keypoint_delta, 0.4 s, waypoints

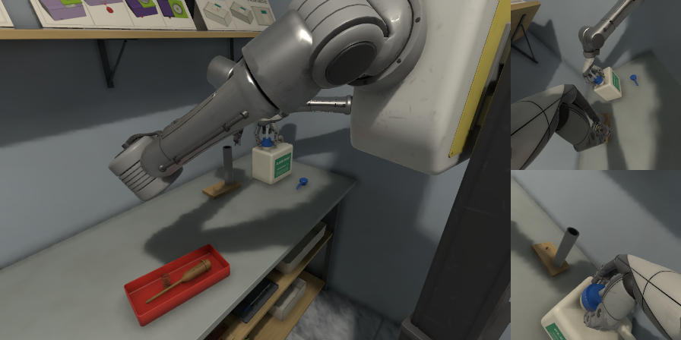R 52 436 1180, 2 100 1, -91 1 40, 54, tips 13 16 134, 26 86 136, 7 86 135, -11 43 71. L -58 296 868, -10 99 3, -26 0 -97, 8, tips 16 -33 134, 17 -66 136, 7 -47 75, -11 -44 66. Base. Camera 629, 0 44 90, 100 0 0

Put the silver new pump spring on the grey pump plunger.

R501497503488500520502498475t501507500i500492500m500494500r500500500 L499500500502500504500500495t501498499i500502499m500500501r500500501 B499500500
